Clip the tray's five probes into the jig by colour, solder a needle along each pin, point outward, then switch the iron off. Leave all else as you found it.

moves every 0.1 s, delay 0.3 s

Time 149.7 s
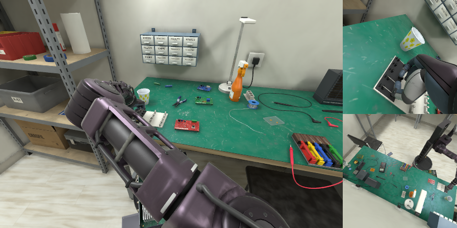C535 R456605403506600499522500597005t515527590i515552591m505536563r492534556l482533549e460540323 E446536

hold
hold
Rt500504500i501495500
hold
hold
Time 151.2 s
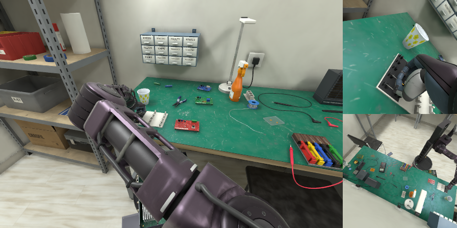C535 R457607403506600498522500597000t514534590i516543592m505536563r492534556l482533549e461542323 E446536

R501482503m500500497r500500498l500500498
R506476501r500500498e500461483
R519472498500500499500m500500497r500500498l500500498e505451481
R532470495e508447478
R541472493500501500500m500500498r500500498l500501498e510449477
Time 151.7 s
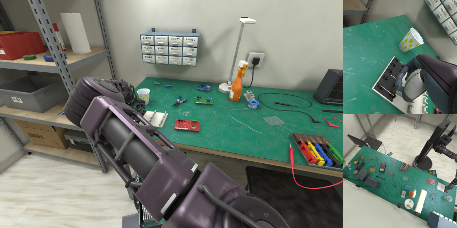C535 R457601402506600499522500598000t515533590i516543591m505536558r492534553l482533547e461538322 E446536

R545474492500504500500e510454477
R548480491500508500500e510460478
R550486491501512501500m500501499r500501499e509466479
R552494491501515501500e505475482
R554498490501518501500e504480485
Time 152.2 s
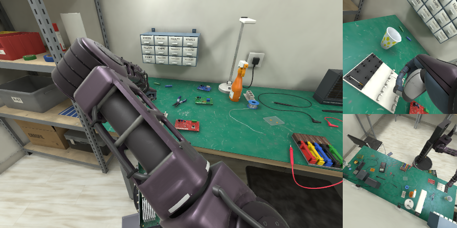C535 R476585398506600499525499597000t515533590i516543591m506536555r492534550l482534544e467518318 E446536

R554501490502520501500e505483488
R555501490502521501500e508483491
R555502490502521501500r500501499e509484494
R555502490502521501500e511485497
R555502490502521501500e513486499
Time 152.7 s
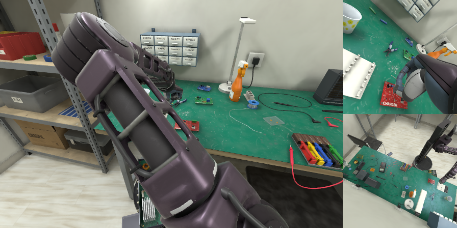C535 R504582392503600501553497585000t515533590i516543591m506537554r492534549l482534544e471514318 E446536

R555502489502521501500e515487501
R555502489502520501500e516488503
R555501490502520500500e519490505
R555501490502521500500
R555502490502521501500
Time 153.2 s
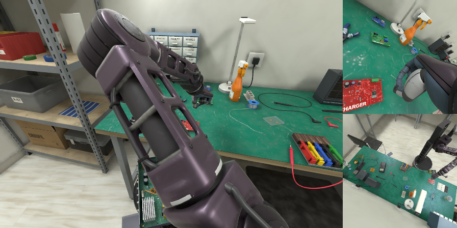C535 R529582386501600504578496563000t515533590i516543591m506537554r492535548l482534544e476514323 E446536

R554502490502520501500
R555501490502520501500e530492510
R555501490502520501500e532493510
R555501490503521501500e534497511
R555502490503521501500e536500511
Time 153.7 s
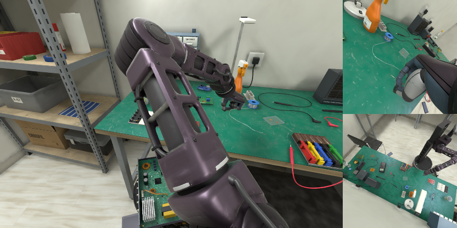C535 R560582378501600508596497528000t515533590i516543591m506537554r492535548l482534544e489518334 E446536

R554502490502520501500e539501510
R555502490502520501500e542503509
R554504491502519501500e545504507
R552510491502516500500
R550515491502513500500
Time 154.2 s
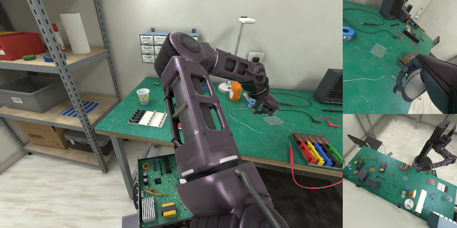C535 R586582372502599512600499495000t515533590i516543591m506537554r492535548l482534544e503524342 E446536

R548521492501509500500
R545527493501506500500
R541532494e546509494
R537533495
R527527497500500500500
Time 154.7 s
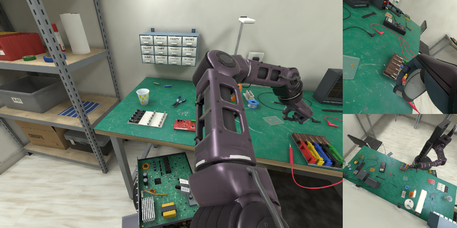C535 R614589366503599514595501468000t515533590i516543591m506537554r492535548l482534544e529536346 E446536

R517519500
R508510502
hold
hold
hold
